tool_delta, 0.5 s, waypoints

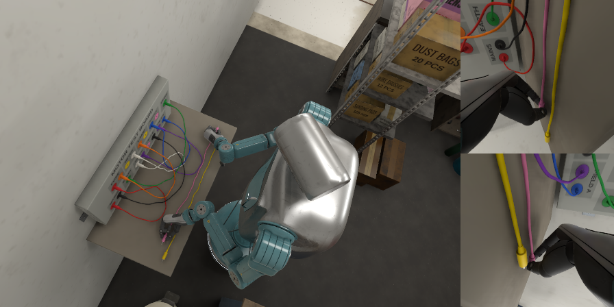R 113 1335 712, 32 61 72, -91 -2 42, 1, tips 14 36 124, 15 59 127, 7 43 74. L -91 1335 193, -31 62 -72, 92 2 -38, 0, tips 15 -37 123, 16 -60 125, 7 -45 63. Base. Camera 1346, 12 91 40, 99 -14 0

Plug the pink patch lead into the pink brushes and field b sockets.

R491498493499500498499t502512496i503483494m500500495 L453490421517500514501t500499500i500502500m499500501 B500500500
